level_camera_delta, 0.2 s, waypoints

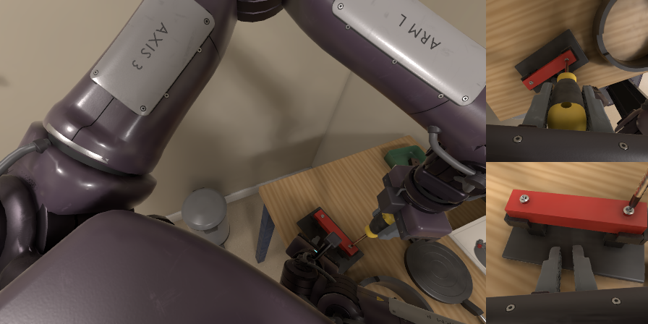R 207 624 186, 49 68 55, 74 0 -67, 13. L 270 424 164, 1 100 1, -9 1 -100, 32. Base. Camera 1509, 0 81 59, 100 0 0

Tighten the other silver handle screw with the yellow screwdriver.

R501508499497498501500 L500501503499399499468 B500500500
